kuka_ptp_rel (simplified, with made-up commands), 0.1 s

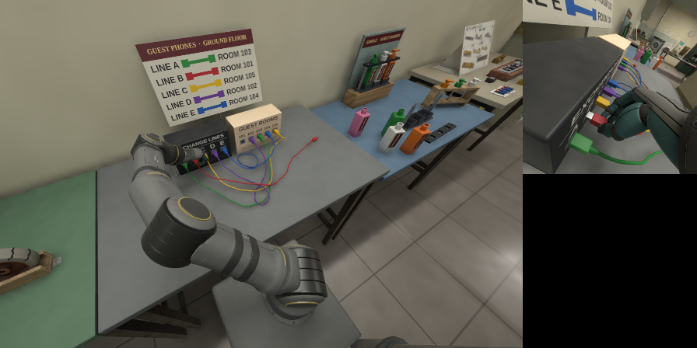R joints -61 48 -58 79 -3 66 118, 564 82 69, 36 -3 -93, -7 -100 0, 9, tips 12 28 105, 18 50 106, 4 49 105. Torso joints 450. Base. Camera 7 121 579, 57 -32 -75, -49 -87 0

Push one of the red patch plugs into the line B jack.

PTP_REL {A1 0.45, A2 0.31, A3 0.19, A4 -0.69, A5 0.15, A6 0.23, A7 -0.11}
GRIP(0.0)
SET_thumb({thumb_x 1.0, thumb_y 11.0, thumb_z -8.0})
SET_index({index_x 0.2, index_y -8.1, index_z -5.1})
SET_middle({middle_x 0.0, middle_y -4.0, middle_z -2.0})
